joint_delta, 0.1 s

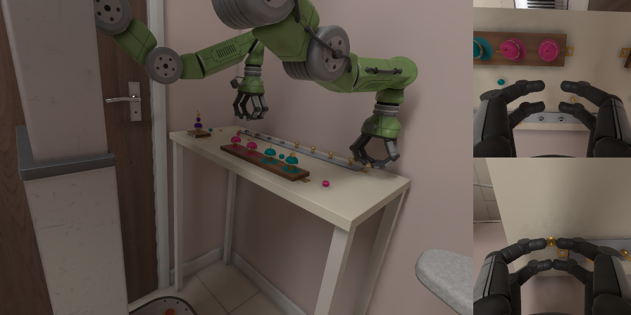R joints 9 17 34 41 143 113 44, 589 -282 30, 0 0 -100, 1 100 0, 12, tips 19 -14 130, 18 13 130, -18 7 130, -18 -7 130. L joints -15 -16 52 78 117 151 41, 447 100 104, 0 0 -100, 1 100 0, 21, tips 18 19 130, 18 -18 130, -18 -18 130, -18 18 130. Torso joints 834. Base. Camera -159 -523 257, 63 70 -32, 76 -65 7

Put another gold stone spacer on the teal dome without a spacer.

R464392587572455582490498t500500500i500499500m500499500r500501500 L500502498499501499501501t500500499i500500500m500500500r500500500
